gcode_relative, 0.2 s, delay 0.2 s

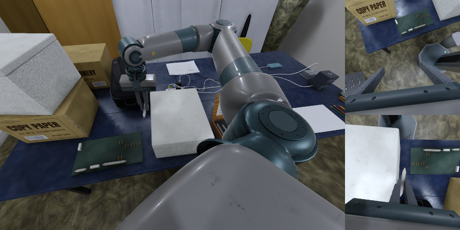R 483 -239 1001, 1 1 -100, 67 75 1, 12. L 373 415 1113, 21 -22 -95, -71 -70 0, 128. Base. Head -45 52. Camera 108 -52 1448, 44 -44 -79, -70 -71 0

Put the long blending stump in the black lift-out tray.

T1 G91 G1 X-31.1 Y-45.2 Z15.2 A0.0 B0.0 C1.7 S9.2
T2 G91 G1 X-0.2 Y-0.5 Z0.2
